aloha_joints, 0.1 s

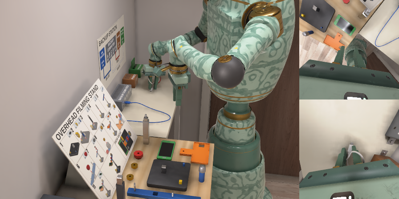R joints -5 40 -14 110 63 -98 -42, 334 -335 20, 12 2 -99, 99 9 12, 19. L joints 78 49 -90 130 106 -105 115, 338 177 207, 0 0 -100, 0 -100 0, 28. Torso joints 384. Base. Camera 656 1329 846, -16 -87 -47, -98 19 -1
[1.359, 0.854, -1.573, 2.272, 1.854, -1.840, 2.008, 0.26, -0.080, 0.699, -0.243, 1.925, 1.105, -1.709, -0.727, 0.17, 0.384, 0.000, 0.000, 0.000]

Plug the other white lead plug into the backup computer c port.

[1.358, 0.854, -1.573, 2.272, 1.854, -1.840, 2.007, 0.26, -0.080, 0.696, -0.245, 1.918, 1.096, -1.699, -0.733, 0.17, 0.384, 0.000, 0.000, 0.000]
